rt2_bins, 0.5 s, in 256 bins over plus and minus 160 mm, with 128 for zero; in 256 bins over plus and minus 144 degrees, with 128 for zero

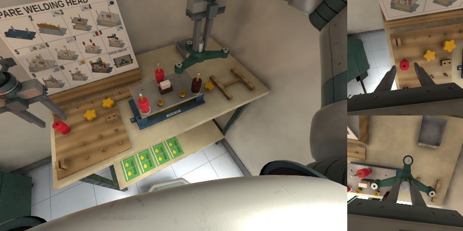R 652 -231 191, -1 0 -100, 25 -97 0, 31. L 475 375 82, 0 0 -100, 26 -97 0, 63. Base. Camera 124 -13 548, 51 -11 -85, -20 -98 0

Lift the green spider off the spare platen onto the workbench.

0 163 84 102 128 128 128 254 128 128 128 128 128 128 129 128 128 128
